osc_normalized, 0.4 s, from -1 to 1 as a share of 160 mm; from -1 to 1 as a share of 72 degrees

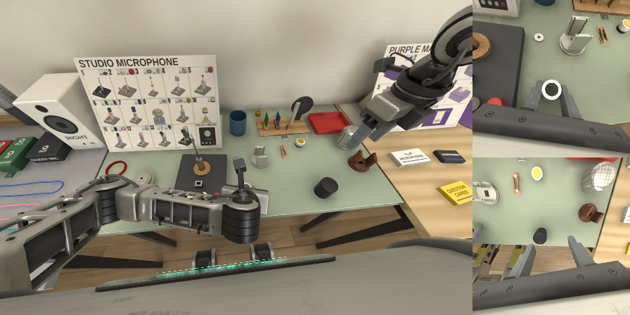R 329 -340 192, 0 0 -100, 26 -97 0, 62. L 302 -57 35, 60 -16 -79, -26 -97 0, 32. Base. Head -6 55. Camera 112 -8 477, 57 -6 -82, -11 -99 0

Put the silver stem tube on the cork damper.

[0.000, 0.000, 0.000, 0.000, 0.000, 0.000, -0.12, 0.025, 0.041, 0.234, 0.000, -0.001, 0.027, 0.60, 0.000, 0.000, 0.000, 0.000, 0.000]
